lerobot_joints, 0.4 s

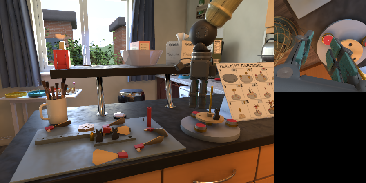R joints 168 32 -25 127 136 34 0, 486 -523 147, 0 -1 -100, 7 -100 1, 40. Torso joints 712. Base. Camera 390 101 311, 47 -86 -21, -88 -48 0
{"j1.pos": 167.6, "j2.pos": 32.4, "j3.pos": -25.2, "j4.pos": 127.0, "j5.pos": 135.9, "j6.pos": 34.0, "j7.pos": 0.3, "grip.pos": 35, "t1.pos": 711.6, "forward.pos": 0.0, "left.pos": 0.0, "turn_left.pos": 0.0}

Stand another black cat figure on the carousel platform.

{"j1.pos": 161.7, "j2.pos": 38.7, "j3.pos": -9.0, "j4.pos": 123.4, "j5.pos": 126.1, "j6.pos": 41.5, "j7.pos": -25.3, "grip.pos": 35, "t1.pos": 712.4, "forward.pos": 0.0, "left.pos": 0.0, "turn_left.pos": 0.0}
